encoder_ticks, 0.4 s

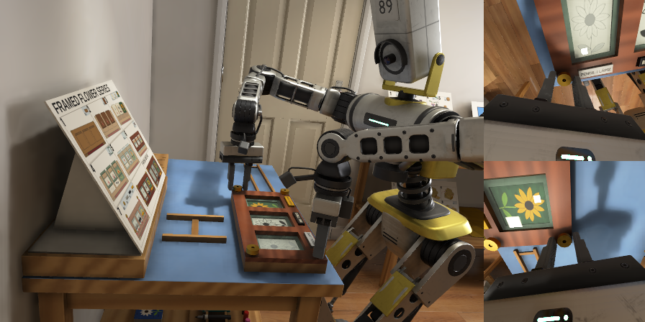R joints 105 35 -111 103 -81 76 -20, 436 -134 52, 0 0 -100, 100 -9 0, 32. L joints 114 52 -120 118 -82 74 22, 384 211 53, -1 0 -100, -64 -77 1, 32. Torso joints 286. Base. Camera 783 739 403, -36 -89 -28, -93 34 10
3240,2445,789,3218,1131,2912,1819,32,3340,2638,682,3393,1116,2887,2295,32,286,0,0,2048

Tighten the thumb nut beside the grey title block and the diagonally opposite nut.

3214,2454,822,3220,1110,2933,1185,32,3355,2630,662,3394,1119,2875,2932,32,287,0,0,2048
